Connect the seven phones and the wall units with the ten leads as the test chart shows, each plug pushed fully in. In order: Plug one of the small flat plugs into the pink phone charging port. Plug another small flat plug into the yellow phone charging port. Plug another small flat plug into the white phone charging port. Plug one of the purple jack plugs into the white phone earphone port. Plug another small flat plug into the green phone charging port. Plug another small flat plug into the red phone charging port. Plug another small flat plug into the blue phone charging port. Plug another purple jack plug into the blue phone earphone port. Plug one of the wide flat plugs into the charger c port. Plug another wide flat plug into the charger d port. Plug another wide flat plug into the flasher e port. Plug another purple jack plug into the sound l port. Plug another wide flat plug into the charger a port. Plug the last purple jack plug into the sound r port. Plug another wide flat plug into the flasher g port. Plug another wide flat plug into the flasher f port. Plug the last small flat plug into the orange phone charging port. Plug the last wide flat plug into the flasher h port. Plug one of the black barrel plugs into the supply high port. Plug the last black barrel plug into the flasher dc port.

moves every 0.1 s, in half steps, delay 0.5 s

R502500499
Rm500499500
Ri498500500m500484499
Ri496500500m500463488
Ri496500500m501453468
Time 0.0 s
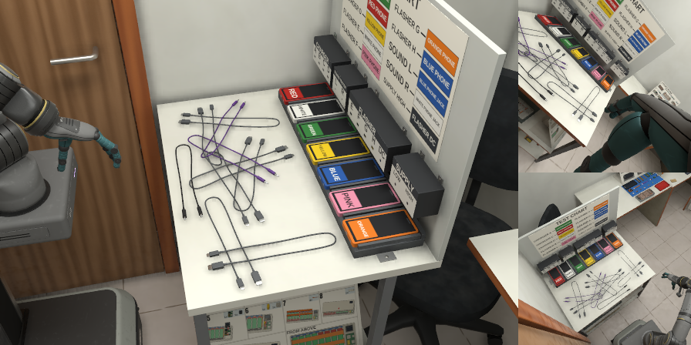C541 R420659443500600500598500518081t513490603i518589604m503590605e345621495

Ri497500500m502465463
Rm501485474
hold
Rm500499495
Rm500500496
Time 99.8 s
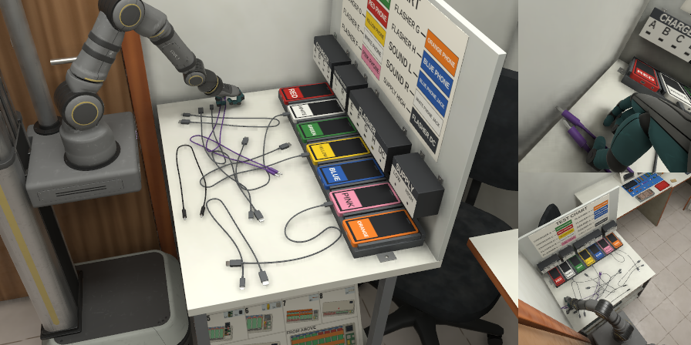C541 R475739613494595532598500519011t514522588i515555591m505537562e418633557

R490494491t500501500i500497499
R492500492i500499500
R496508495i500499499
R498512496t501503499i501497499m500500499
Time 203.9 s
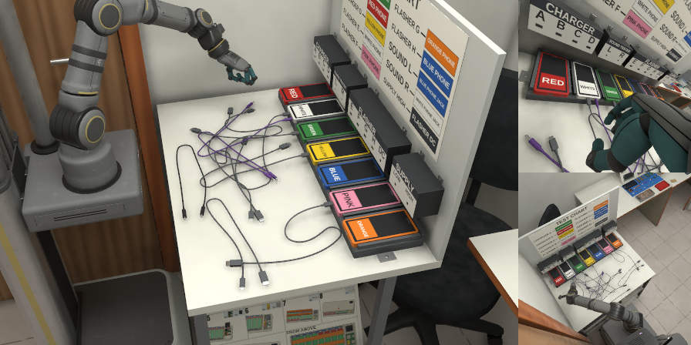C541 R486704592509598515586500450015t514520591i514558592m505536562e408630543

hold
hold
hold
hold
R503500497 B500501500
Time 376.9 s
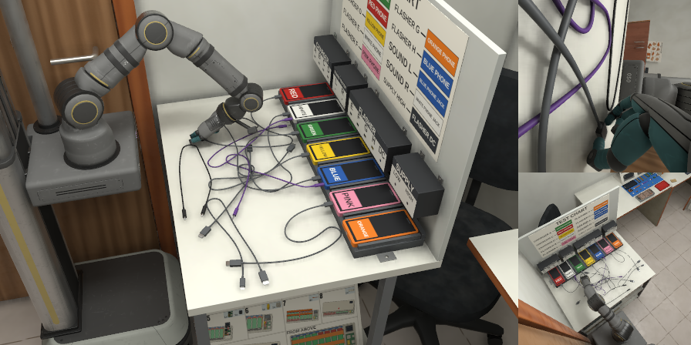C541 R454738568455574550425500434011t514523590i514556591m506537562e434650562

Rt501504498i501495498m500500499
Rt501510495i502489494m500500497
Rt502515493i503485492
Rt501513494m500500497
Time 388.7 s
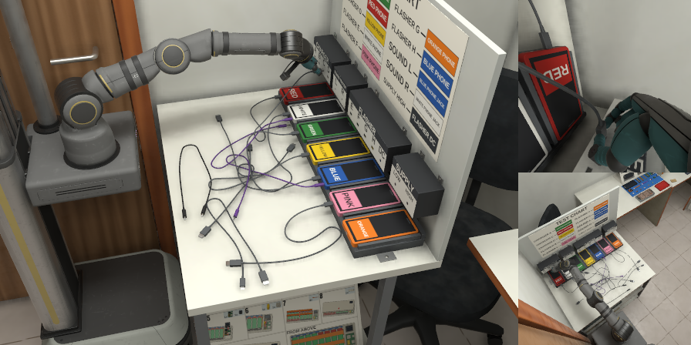C541 R543707609566574512480503598006t515526590i515551591m506538552e444668561

R506502499487502495500
R506502499484500494500
R506502498489500494500
hold
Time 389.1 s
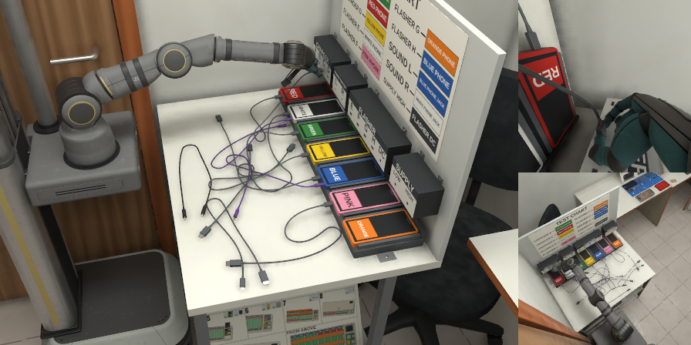C541 R544707609564573524480486597005t515526590i516551591m506538552e445669558

hold
hold
hold
hold
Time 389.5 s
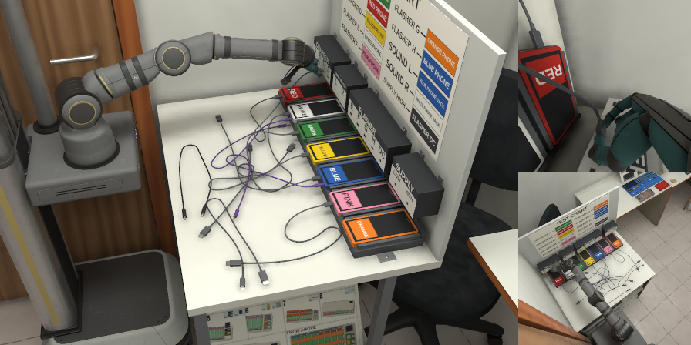C541 R544707609566573518480495598005t515526590i516551591m506538552e444668560

hold
Rt501519490i503481487
R506500498t501520489i503481486
R508500499t502521488i504480485
R510500498501500497500
R510502498502500495500
R513502499501502493500
R513502499501502493500
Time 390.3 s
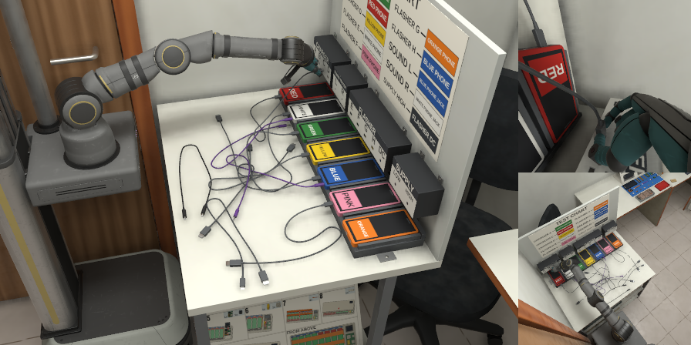C541 R544707609567573517480496598005t515526590i516551591m506538552e444668560

R515502500
hold
R512502497501500497500
hold
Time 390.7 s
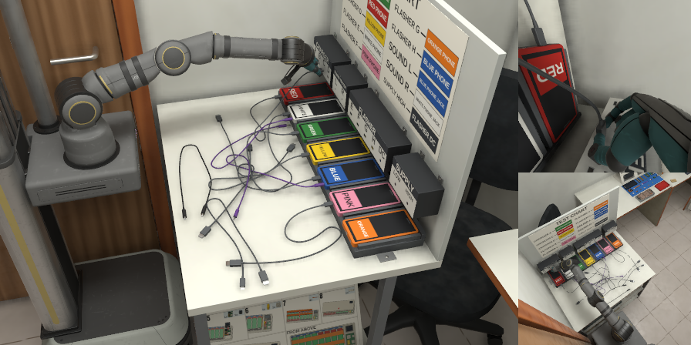C541 R544707609568571518479495598005t516526590i515551591m506538552e444668560

hold
hold
hold
hold
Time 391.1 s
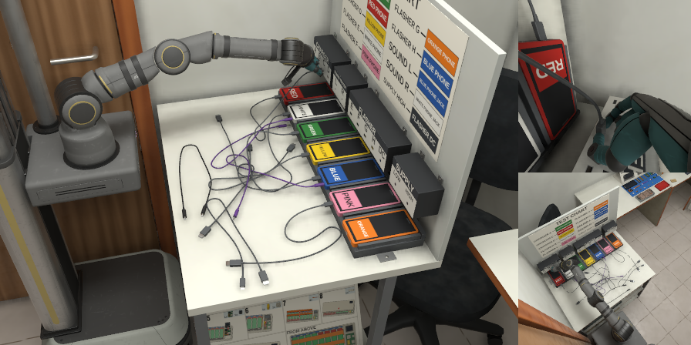C541 R545707609570570518480496598005t517526590i515551590m506538552e444668560

hold
R508502494
R508504492
hold
R509504492
hold
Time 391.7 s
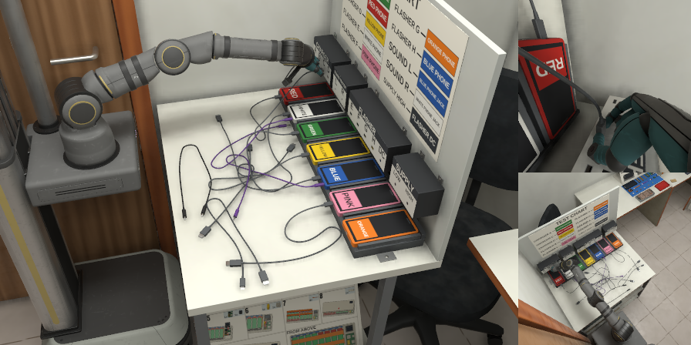C541 R545707609570569518479496598005t517526590i515551591m506538552e444668560

Rt499521488i504480486
hold
hold
hold
R503502497t500516491i502484490
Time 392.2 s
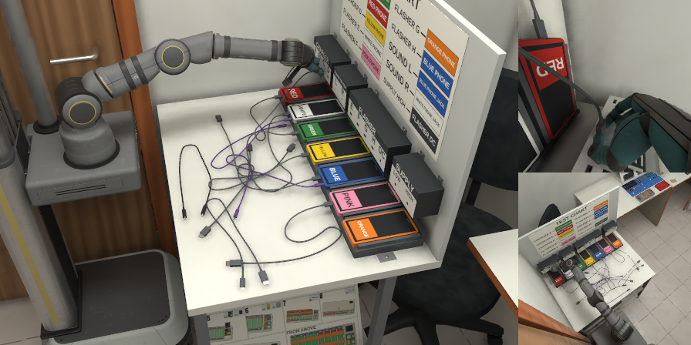C541 R545707609570569518479495598005t516526590i515551591m506538552e444668560

R500502500t500506498i501494498
Rt500499500i499500500
R497502499t500498500i499501500
R492502497t500497500i499502500
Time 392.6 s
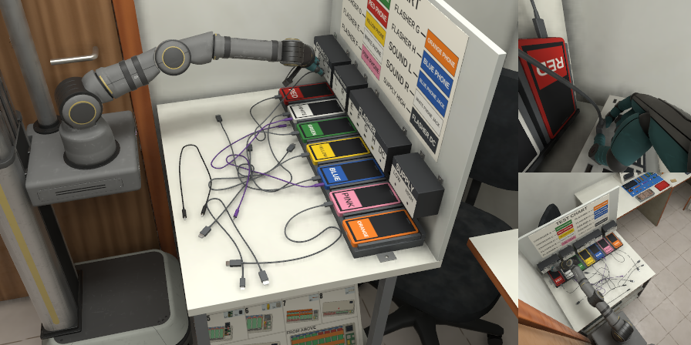C541 R545707609570569518479495598005t515527590i516551591m506538552e444668560

R485502496t500497500i500503500
R475502491t500496500i500504500
R469498489t500498500m500499503
R475482491t499499500i499502500m500499505
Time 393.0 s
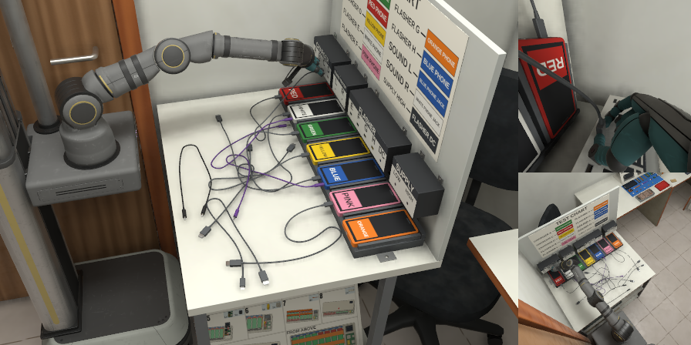C541 R545707609570569518480495598007t515525590i516552591m506538552e444667561

R482466495i499501500m500500506
R492468497m500500505
Rm500500505
hold
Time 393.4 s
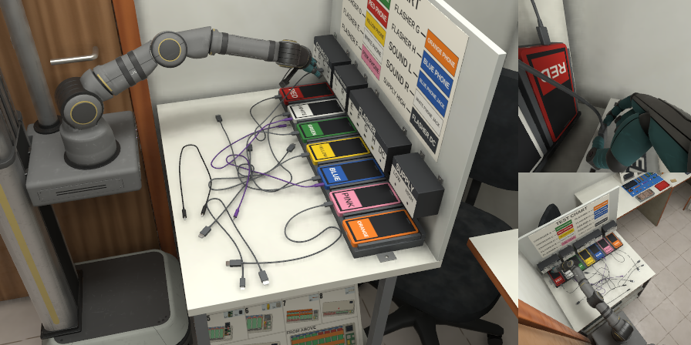C541 R543708608570569518480495598012t515522590i516555591m506538552e442663561

hold
hold
hold
R501514497
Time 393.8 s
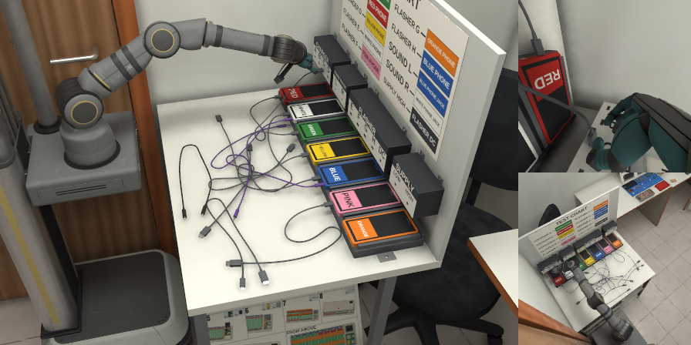C541 R540703608570569518480495598013t514521590i515556591m506537559e438656562

R501526497
R501530497499502503500
R501522497
hold
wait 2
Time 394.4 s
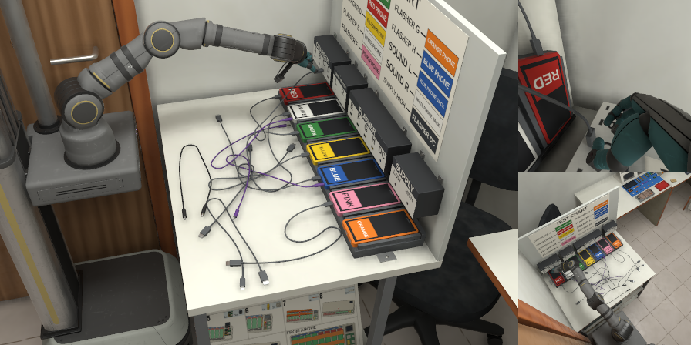C541 R540704608570569518480495598013t514521590i515556591m506537562e438656562

hold
Rt500505500i500496500
hold
Ri500496500
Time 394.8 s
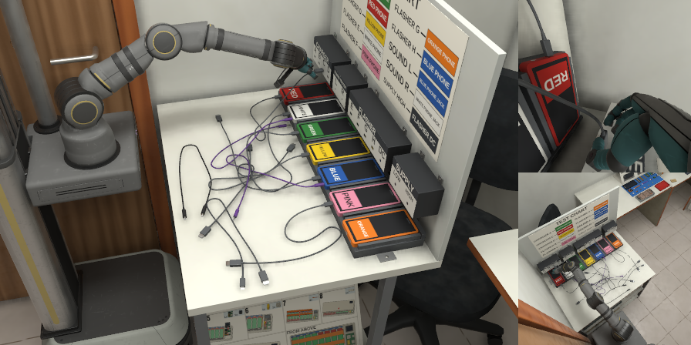C541 R540708607570570517480496598013t514521590i515556591m506537562e439658562

Ri500496500
Rt500502500i500496500
Ri500496500
Rt500502500i500496500
Rt500502500
Rt500503500
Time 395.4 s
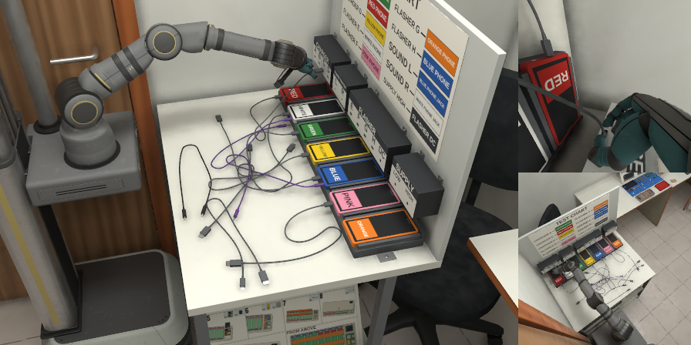C541 R540708607570570517480496598006t514526590i515552591m506537562e439658562

Rt500502500i500500501
Rt500502499i500498499
Rt500501500i500499500
Rt500501499i500498499
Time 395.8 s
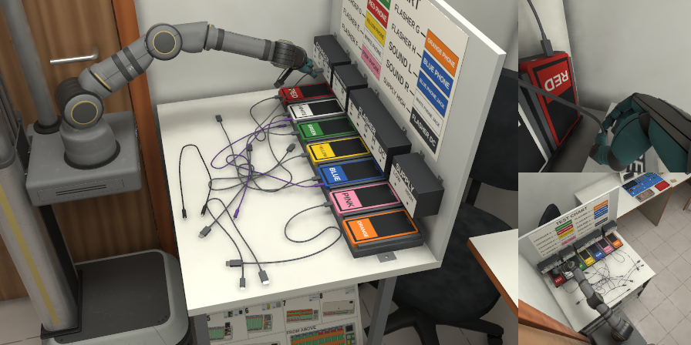C541 R540708607570570517480496598002t514528590i515548591m506537562e439658562

R503500501501498497500t501504498i501496498m500500499
R503500503t500501500i500501500m499500501
R505500502t500501501
R506498499
R508498499
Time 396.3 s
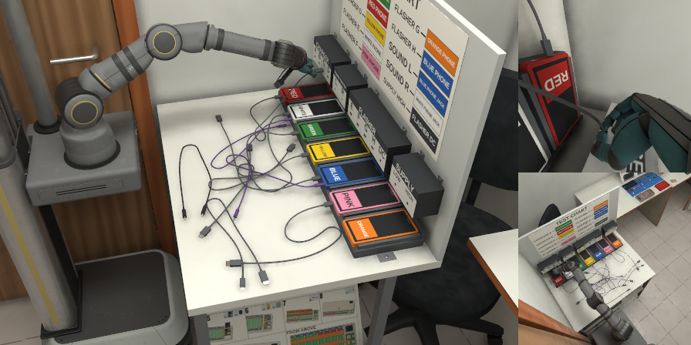C541 R540708607570570517480496598000t514531590i516546592m506537562e439658562

R511500500t499500501i499501501
R513500499
R513500499
Ri499501502
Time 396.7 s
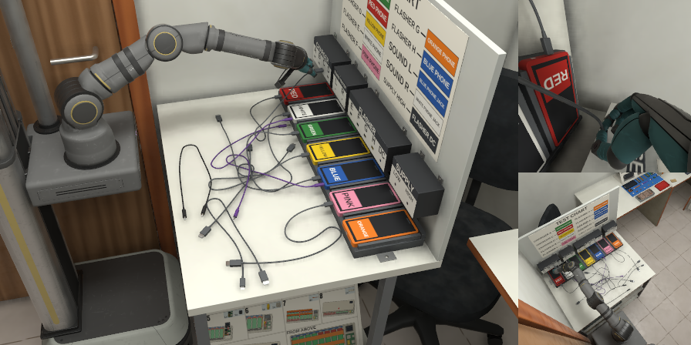C541 R540708608570569518479496598000t515532590i516546591m505537563e439659562

R511500500500502500500
Rt498500501
Ri499502502
R510502498
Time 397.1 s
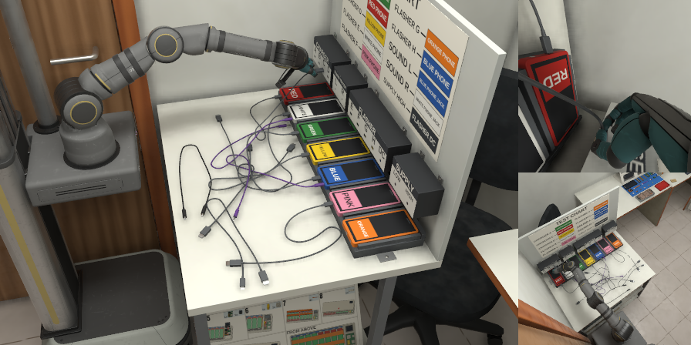C541 R541708608570569518479495598000t516532590i516547591m505537563e440660562

hold
Rt497499501
hold
Rt497497502i499505503
R508500499t497490502i498512502
R504500498t496487502i497514502
R499500498t496486502i497514502
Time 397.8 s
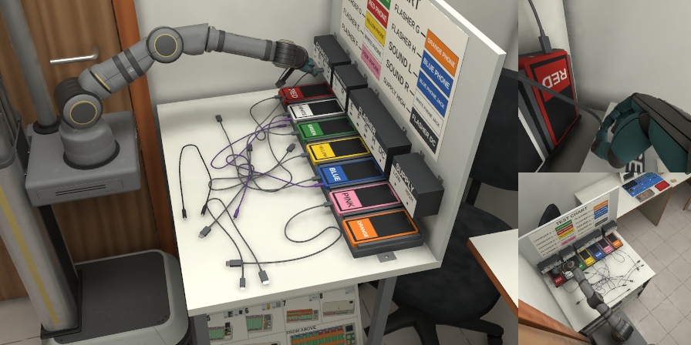C541 R541708608570569518479495598000t515532590i516546591m505537563e440660562

R497500497t497489501i499507501
R494486496t499496500i500498499
R492466497t502503499i501495499
R495464498t502505499i501496499
R497476499
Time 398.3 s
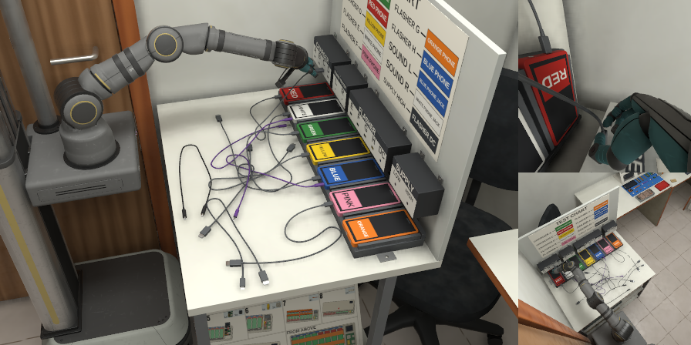C541 R541708608570569518480495598008t515526590i514557593m505537563e440660562

hold
hold
hold
hold
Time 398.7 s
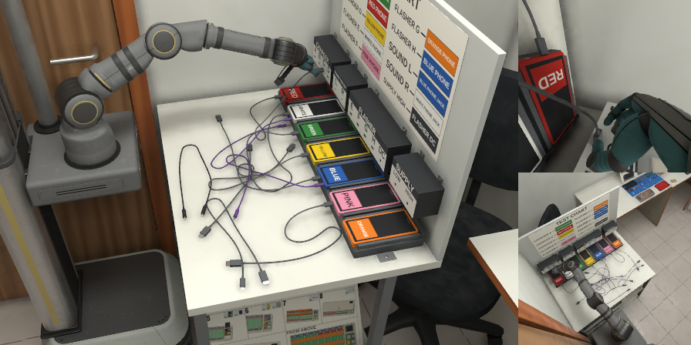C541 R540705608570569518480495598014t513520591i514557592m505537563e439657562

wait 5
R487488495t500497500i499503500
R474480490500498500500
R463478475498488501500t500497500
R461486456499476503500
R461496423497464503500
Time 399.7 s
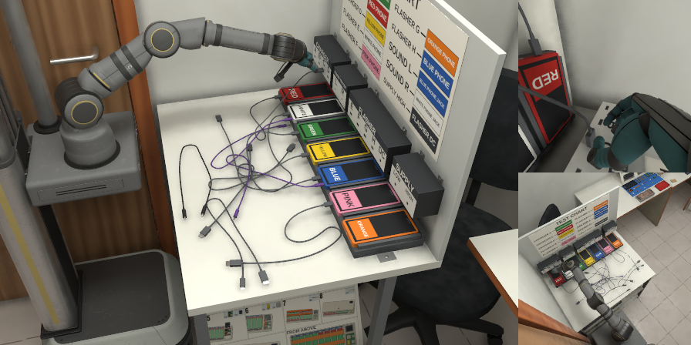C541 R540703608570569518480496598011t514523591i515556592m505537563e438656562

R459506396497456503500
R460516376494454502500
R464524370494454502500
R468534370494456502500
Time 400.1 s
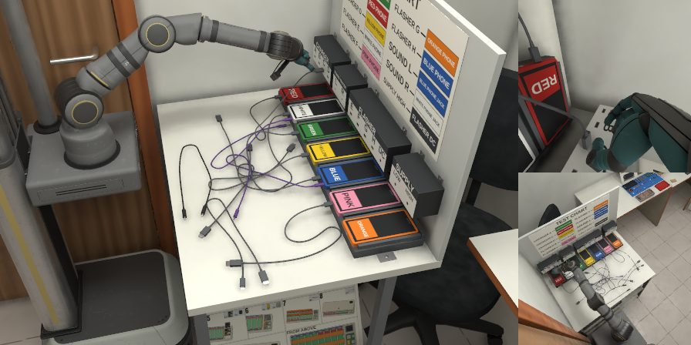C541 R536700606570569519478496597015t514521591i514559592m505537563e435652562

R473544372497458503500
R478556377497458503500
R480570382496460502500
R483586399496466502500
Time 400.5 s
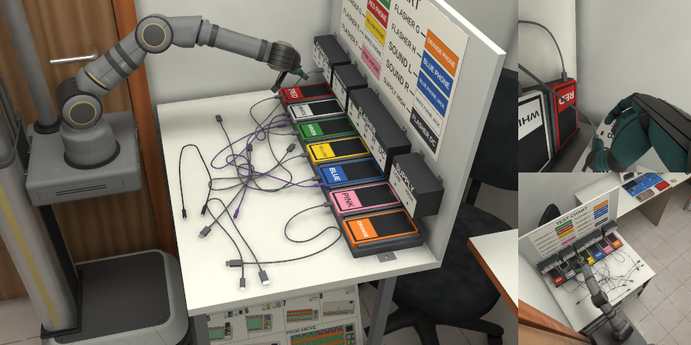C541 R528701589562570535453498588015t514520591i514559592m505537563e438650552

R487598419496476502500
R491594447498486501500
R494578472
R497548488
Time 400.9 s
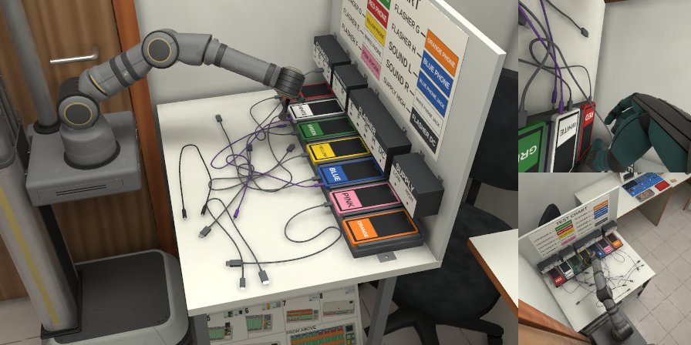C541 R523709568551572547432499574015t514520591i514559592m505537563e445659542

hold
hold
hold
hold
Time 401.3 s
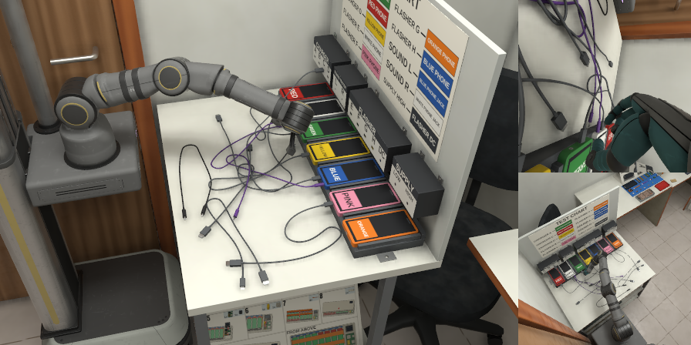C541 R520724555544573553423500564015t514520591i514559592m505537563e449669536

hold
hold
hold
hold
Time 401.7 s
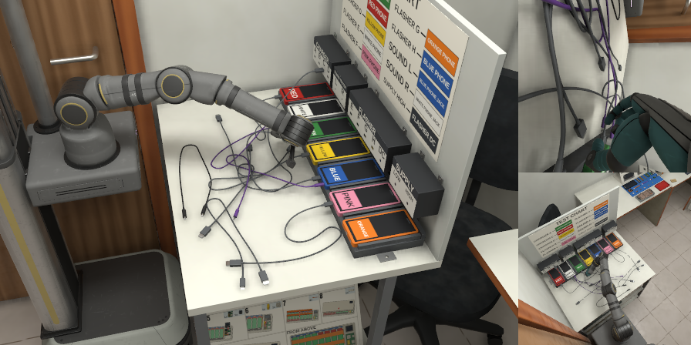C541 R520730554543573553423500563015t514520591i514559592m505537563e449672535

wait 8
R503512503t500501500i500499500
R506524504
R507532506
R504532505500502500500
R503528501
R500524500
R500518500
R500512500
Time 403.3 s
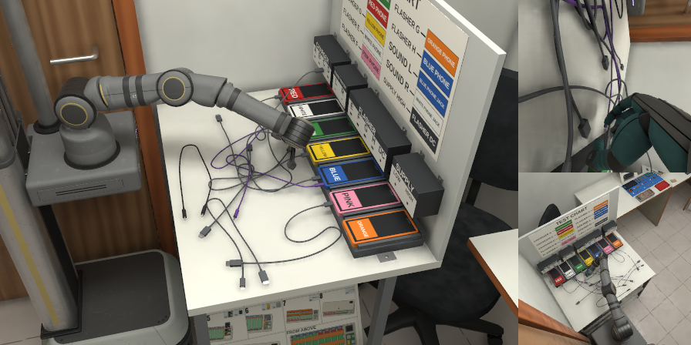C541 R521732554543573553423500563014t514521591i514559592m505537563e450674535

R500508500
hold
hold
Ri500499499
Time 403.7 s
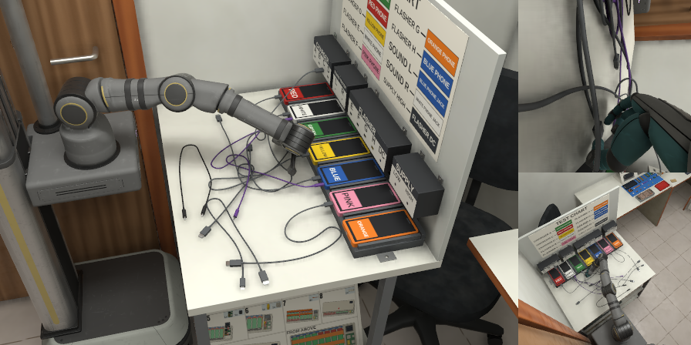C541 R521738555544573552423500564014t514521590i514559592m505537563e450678534

hold
hold
Rt501504500i501495500
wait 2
Rt501503500i501495500
hold
Ri500496500
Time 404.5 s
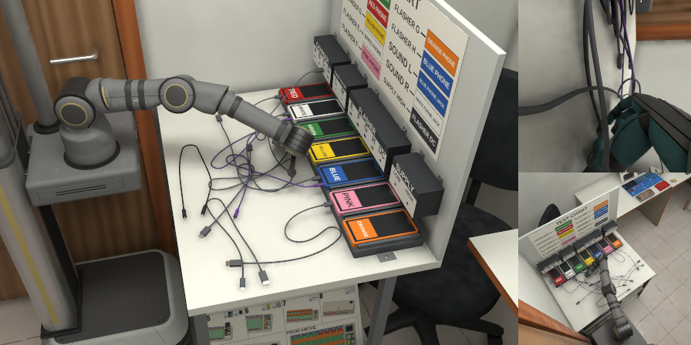C541 R521738555544573553423500564014t513521590i514558591m505537563e450679534

Rt500499500i500499500
Rt501503498i501495498m500500499
Rt501510496i502490495m500500497
Rt502515493i503485492
Rm501500497
